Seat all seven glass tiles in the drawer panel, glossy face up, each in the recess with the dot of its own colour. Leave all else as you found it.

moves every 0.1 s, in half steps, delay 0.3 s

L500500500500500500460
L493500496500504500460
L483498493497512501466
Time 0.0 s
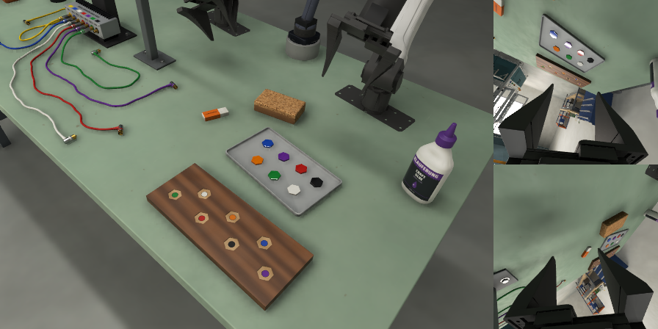C547 R485617473517575436582453467075 L542601391456579457584519450075

L468502483496522500500
L453506473494534499500
L444510465494542499500
L440516463494546499500
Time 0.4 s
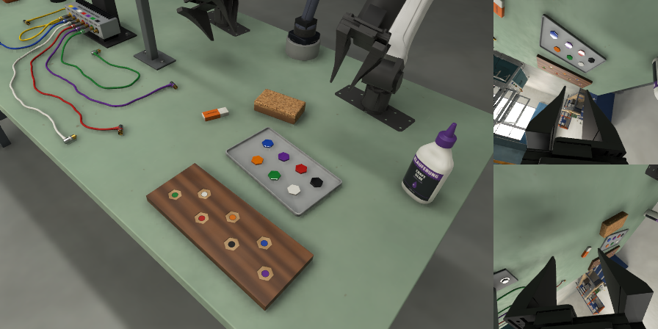C547 R485617473517575436582453467075 L541602390455579459582519447034

L439522465494548499500
L440526468492548498500
L441530466492548498500
L444532465492546498500
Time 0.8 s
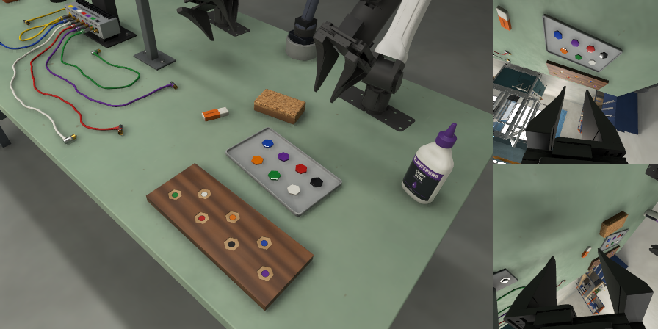C547 R485617473517575436582453467075 L532604385447579468567516428034

L446534464494546499500
L448538465494548499500
L451542469492548498500
L456548472492548498500
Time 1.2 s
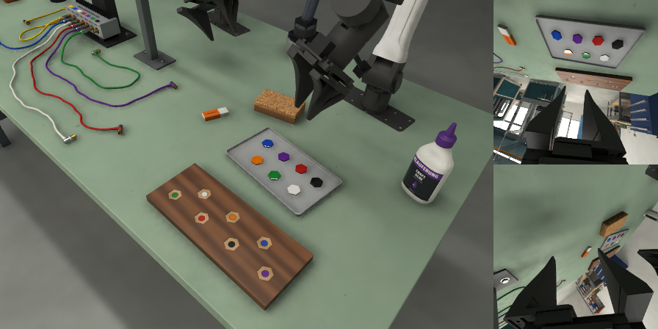C547 R485617473517575436582453467075 L523609379441579481545512412034

L461554475492546498500
L463558476494546499500
L471562482496540498500
L478566490496534498500
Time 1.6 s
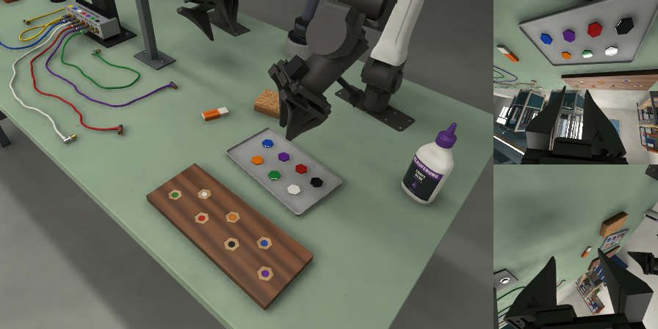C547 R485617473517575436582453467075 L515617374439579495519508402034

L488560496498522499500
L494546499498512499500
L496532503
L499522502
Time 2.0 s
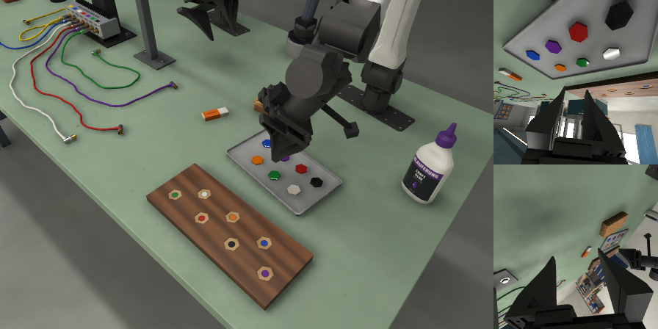C547 R485617473517575436582453467075 L511627372441580506497506400034

hold
hold
hold
L503516499502500501500
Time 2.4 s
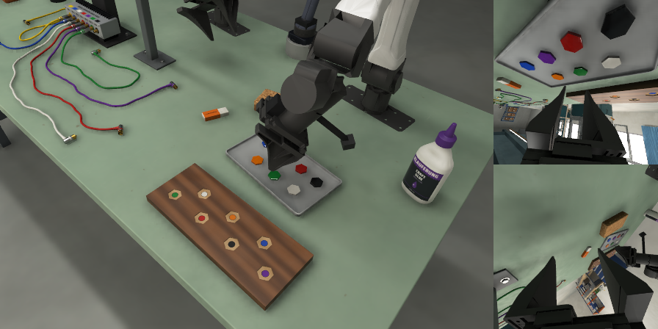C547 R485617473517575436582453467075 L511632371441580508494505400034

L506526497
L506532497
L506532494
L505528496502498501500
L504524497
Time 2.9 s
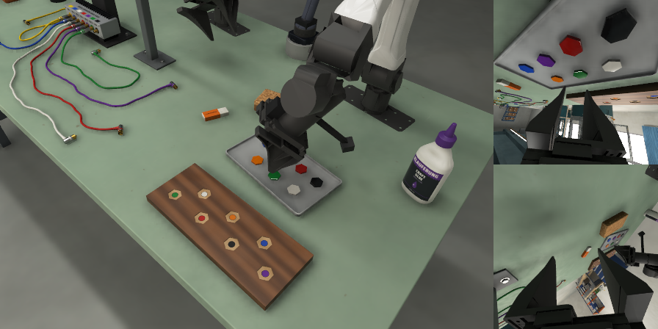C547 R485617473517575436582453467075 L511634371441580508494505400034

L504520502
L502518501
hold
hold
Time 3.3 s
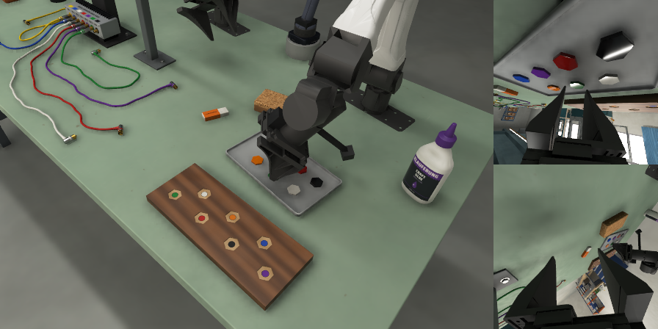C547 R485617473517575436582453467075 L512639370441580508494506400034

hold
L503512504501500498484
hold
L504512500502500496500
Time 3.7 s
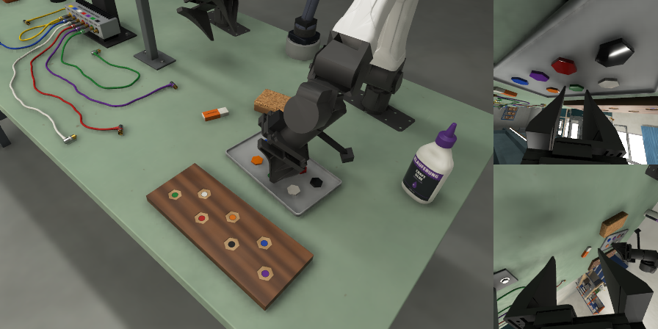C547 R485617473517575436582453467075 L512639370440580508494506400034

L504512500502500496494
L504508500
L504492497500500500500
L497474496498498499500
L481468490496488503500
L459468478497476505500
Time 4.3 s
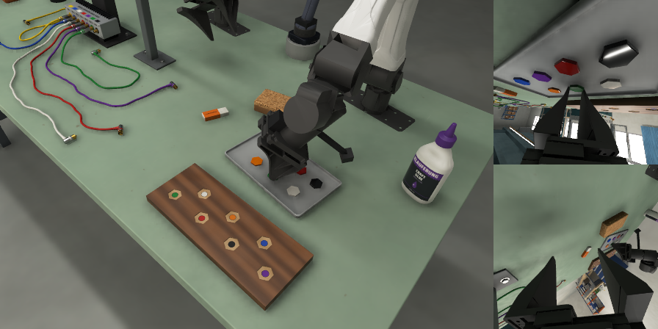C547 R485617473517575436582453467075 L512639370440580508495506400021

L438476476498468508500
L421478474497462510500
L413486471497458510500
L412492469497456510500
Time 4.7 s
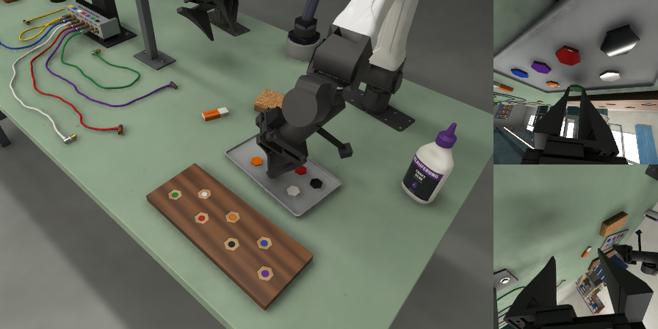C547 R485617473517575436582453467075 L509636369439580504501506400021

L412496469497456510500
L412498469497456510500
L413500467497458510500
L414500465496458512500
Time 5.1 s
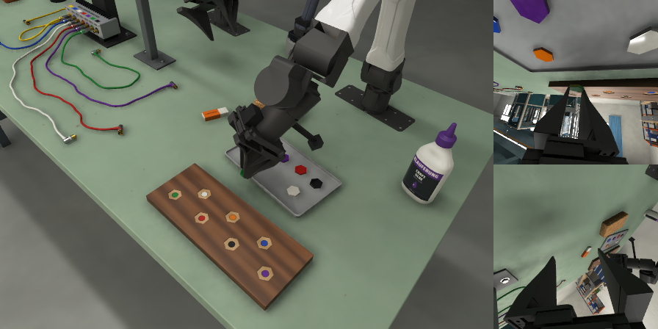C547 R485617473517575436582453467075 L496633364436576488524505403021

L413500467496456512500
L414500470496458512500
L414502474499460511500
L423506479498466508500
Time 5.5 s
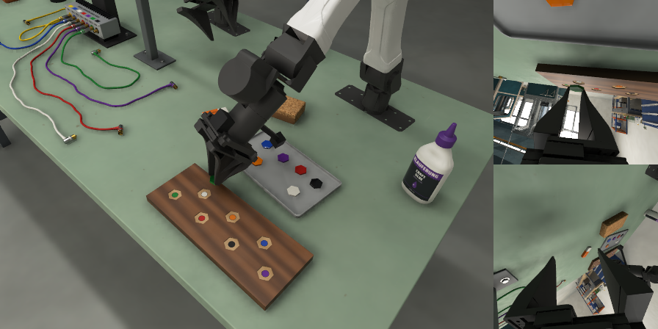C547 R485617473517575436582453467075 L482633359437572471548505412021

L441508484499478506500
L459512492499490502500
L478512495500496500500
L488510498
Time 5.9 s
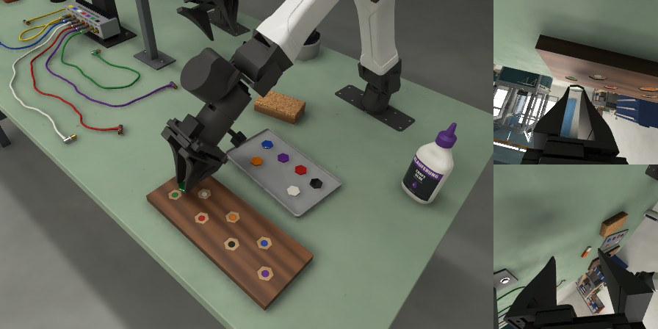C547 R485617473517575436582453467075 L468634354442569455567508426021

hold
L496502503
hold
hold
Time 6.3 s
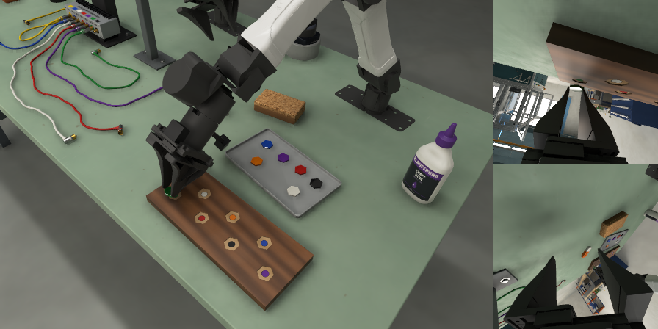C547 R485617473517575436582453467075 L463636353444568452570508429021

hold
L499500497505500496500
L503498495511498492500
L504496500517500486500
L508496502524500481500
L510496503527500476500
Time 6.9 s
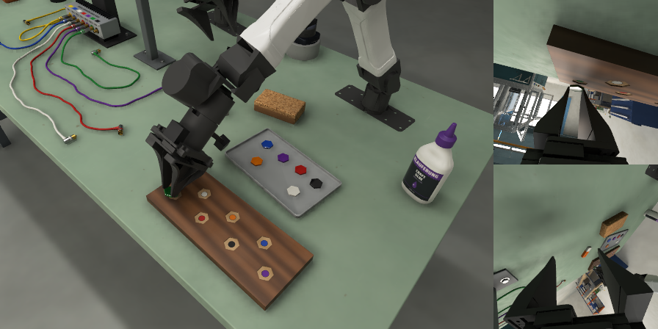C547 R485617473517575436582453467075 L463636353445569453570508429021

L509496505528500474500
L509498509526500477500
L509500509522500480500
L507500508517500484500
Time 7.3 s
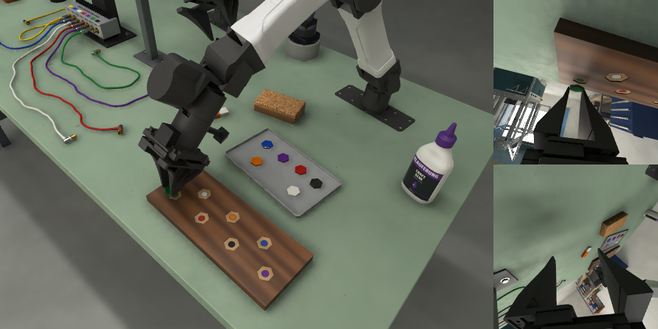C547 R485617473517575436582453467075 L464635353452579462571509430021

L504502505514500487500
L502500501512500491500
L502500501510500494500
L502500501507498495500
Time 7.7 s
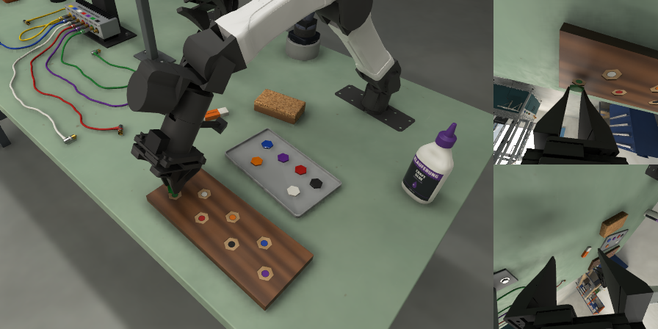C547 R485617473517575436582453467075 L465634355464590474572509431021

L503502504506498497500
hold
L500502500503500499500
hold
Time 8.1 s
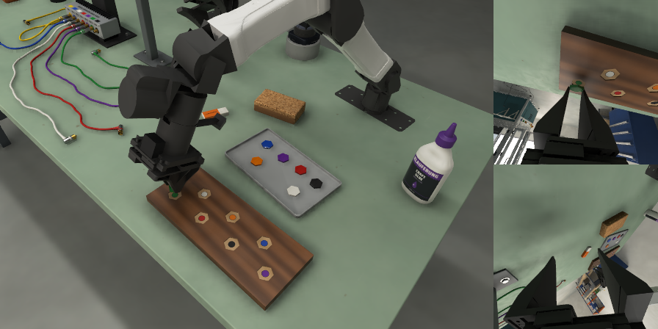C547 R485617473517575436582453467075 L466634355467592479572510431021

hold
hold
L498508492502500501500
L497516489504500502500
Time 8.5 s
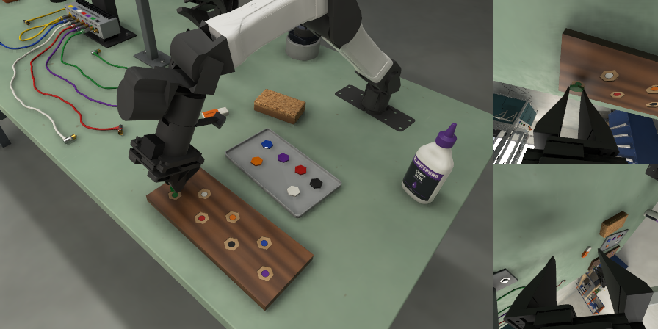C547 R485617473517575436582453467075 L466634356468593480572510432021

L499522490
L503522495503500499500
L506518492500500496500
L512514486498500495500
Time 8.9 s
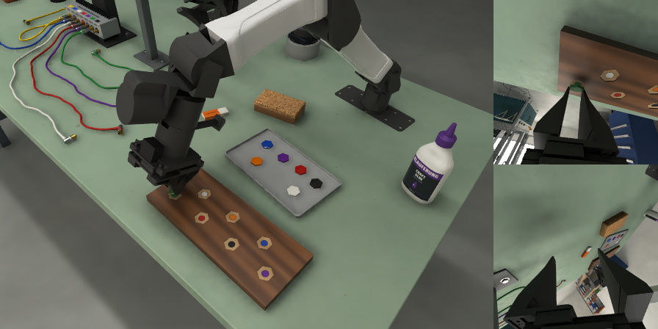C547 R485617473517575436582453467075 L466635354468593481572511432021

L511508483494500494500
L508508481488500496500
L501504480480500499500
L494502481476500503500
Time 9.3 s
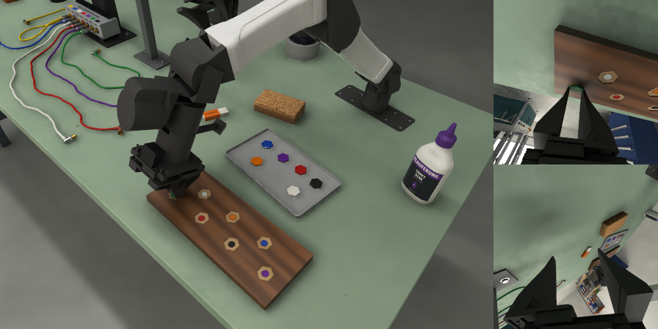C547 R485617473517575436582453467075 L466636353469593480572510432021

L491502486476500503500
L490504493480500503500
L492502498
L493502501492502502500
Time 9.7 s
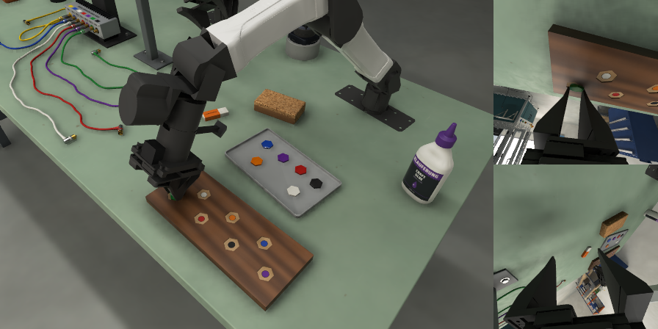C547 R485617473517575436582453467075 L465636353467590473571504430021

hold
hold
hold
L499496497503498499500
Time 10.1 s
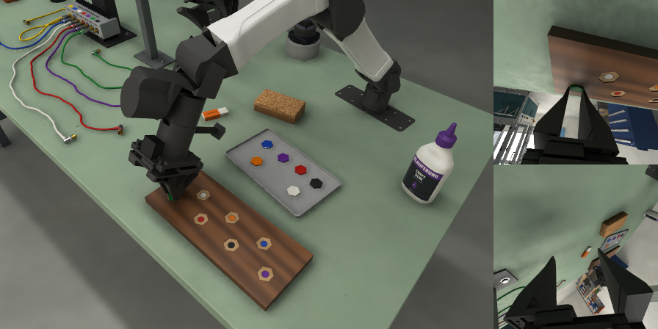C547 R485617473517575436582453467075 L465637353467589468571501429021

L501494498510498499500
L498490504514498499500
L501492503516496500500
L504494502515496501500
L505498503515496501500
L503494504512498504500
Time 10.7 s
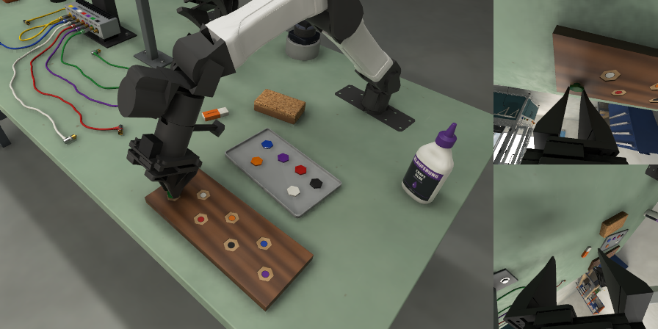C547 R485617473517575436582453467075 L465635353468591473571504430021

L499488502507498504500
L497488501504498505500
L497490501
hold
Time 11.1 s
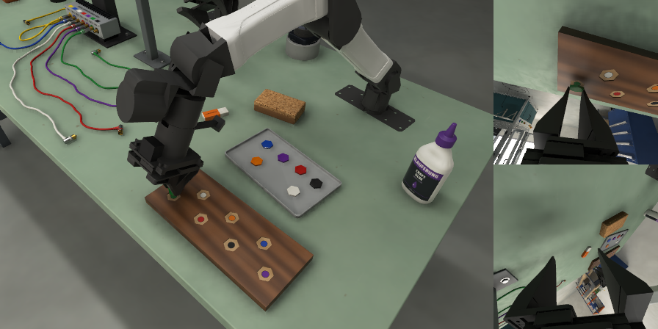C547 R485617473517575436582453467075 L466634354467592479573510432021

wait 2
L497512501499502497500
L497528501500502496500
L505534496501500494500
L510530494501498494500
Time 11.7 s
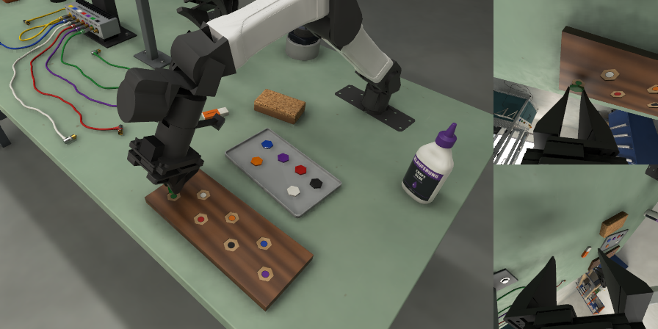C547 R485617473517575436582453467075 L465633354466592480573512432021

L514520491498498495500
L517522484
L516520483495498493500
L510516481490498493500
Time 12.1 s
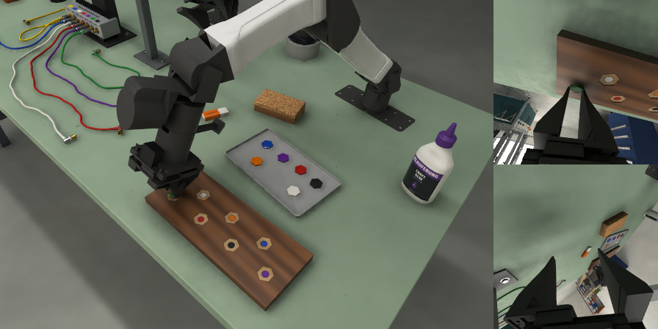C547 R485617473517575436582453467075 L466636354468593480573510432021

L501510480484500496500
L493502483478500499500
L490500490478502504500
L488502496480502503500
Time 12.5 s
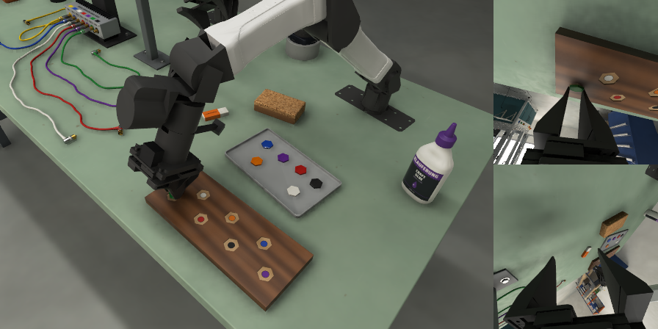C547 R485617473517575436582453467075 L466636353469592478573508432021

L490502501
L491502504
hold
L498500504
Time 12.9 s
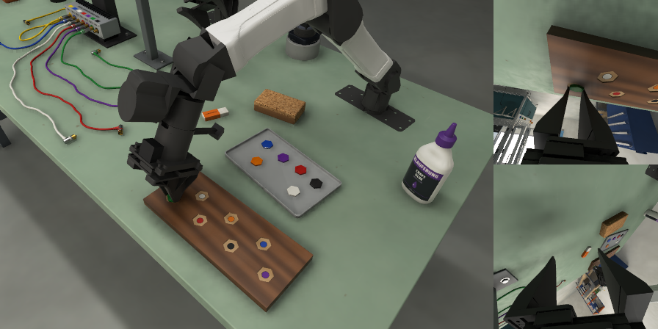C547 R485617473517575436582453467075 L465636352468589468572501431021

hold
hold
L499500502498502499512
hold
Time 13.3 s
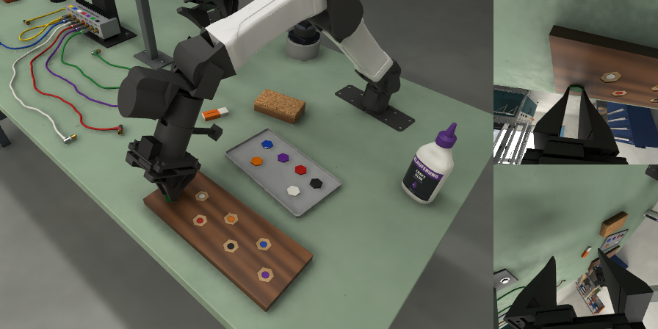C547 R485617473517575436582453467075 L464637352467588466572500431021

hold
hold
L498496504
L498482504
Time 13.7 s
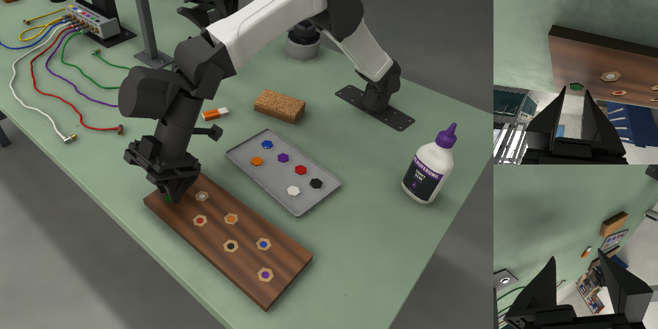C547 R485617473517575436582453467075 L464637352467588466572500430033

L499468502499500502500
L509466509499496502500
L520472518496490503500
L536478526497486501500
L547486530497482501500
L562490540497478501500
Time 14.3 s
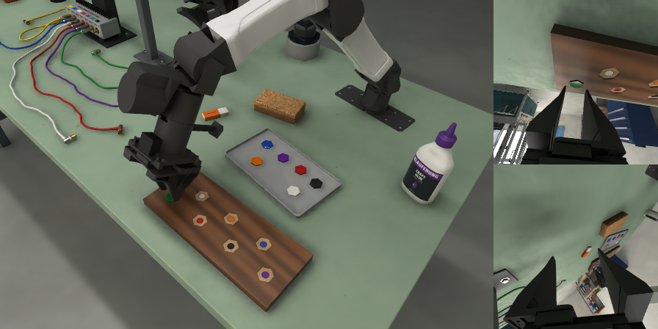C547 R485617473517575436582453467075 L465634353467588465572500431033

L576490548495472502500
L592494556496468500500
L601496561495466502500
L605502563496466500500
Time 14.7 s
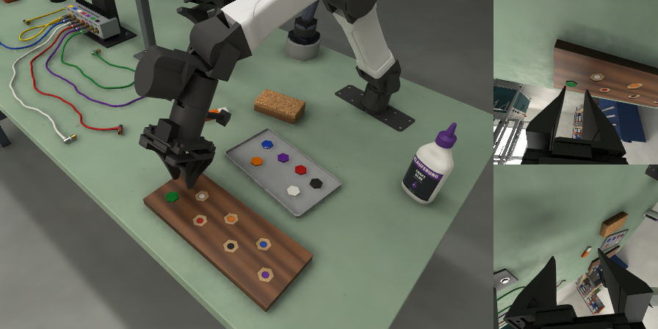C547 R485617473517575436582453467075 L472632357470587461579500438033

L602508564496466500500
L593514559496468500500
L583518552496472500500
L563518539
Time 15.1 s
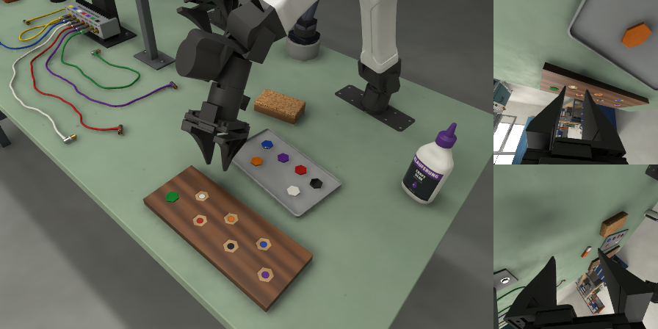C547 R485617473517575436582453467075 L488631367477586453589499454033

L541516524
L522510514
L510506507
hold
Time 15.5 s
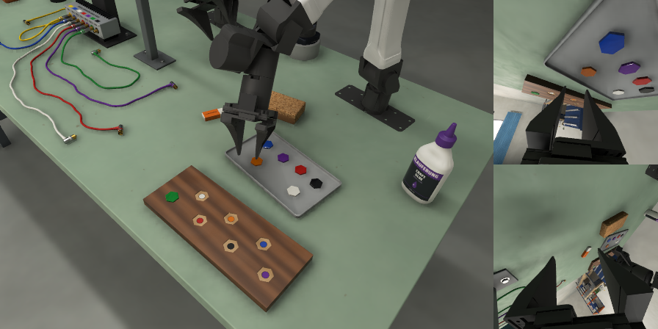C547 R485617473517575436582453467075 L502634376485585449595498469033

hold
L502498501497498501500
hold
hold
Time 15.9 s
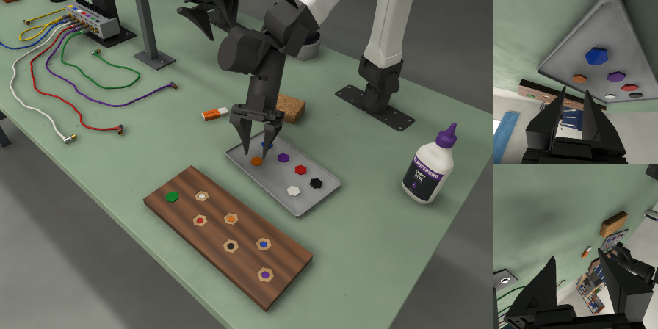C547 R485617473517575436582453467075 L504636378486585449595498470033

hold
L505514496501498498500
L511530492
L510534494502498496500
L507530495
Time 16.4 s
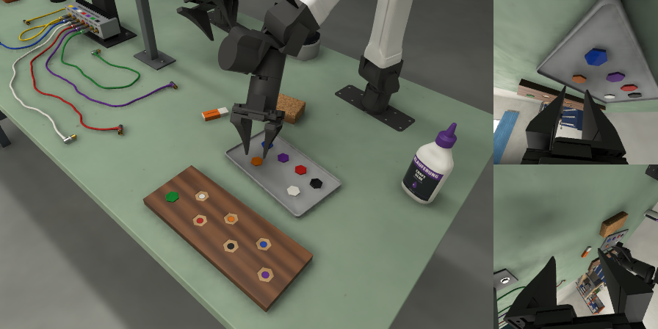C547 R485617473517575436582453467075 L505636378486584448596497471033

hold
hold
hold
L504508502501500498484
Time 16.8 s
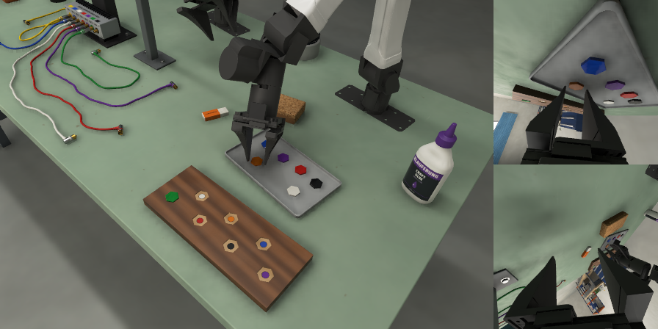C547 R485617473517575436582453467075 L505640377488585448596497472033

hold
hold
hold
L504504500501500498494
